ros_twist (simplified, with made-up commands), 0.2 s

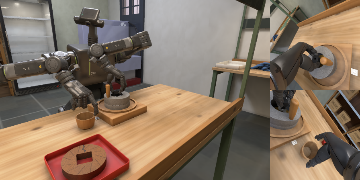R 429 -281 81, 0 0 -100, 89 46 0, 96, tips 15 -11 123, 24 105 125, 6 106 126, -10 41 66, -21 39 60. L 405 -83 121, 0 1 -100, -75 -66 -1, 23, tips 15 -27 124, 24 -64 125, 6 -66 125, -10 -43 56, -22 -42 51. Base. Camera 1059 -586 394, -68 66 -31, 70 72 1

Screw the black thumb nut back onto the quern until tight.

right_twist: {linear: {x: 0.000, y: 0.000, z: 0.000}, angular: {x: 0.00, y: 0.00, z: 0.00}}
right_gripper: {position: 0.096}
right_thumb: {thumb_x: 0.000, thumb_y: 0.000, thumb_z: 0.000}
right_index: {index_x: 0.000, index_y: 0.000, index_z: 0.000}
right_middle: {middle_x: 0.000, middle_y: 0.000, middle_z: 0.000}
right_ring: {ring_x: 0.000, ring_y: 0.000, ring_z: 0.000}
right_little: {little_x: 0.000, little_y: 0.000, little_z: 0.000}
left_twist: {linear: {x: 0.000, y: 0.000, z: -0.007}, angular: {x: 0.00, y: 0.00, z: 0.00}}
left_gripper: {position: 0.008}
left_thumb: {thumb_x: 0.000, thumb_y: 0.000, thumb_z: 0.000}
left_index: {index_x: 0.000, index_y: 0.000, index_z: 0.000}
left_middle: {middle_x: 0.000, middle_y: 0.000, middle_z: 0.000}
left_ring: {ring_x: 0.000, ring_y: 0.000, ring_z: 0.000}
left_little: {little_x: 0.000, little_y: 0.000, little_z: 0.000}
cmd_vel: {linear: {x: 0.000, y: 0.000}, angular: {z: 0.00}}
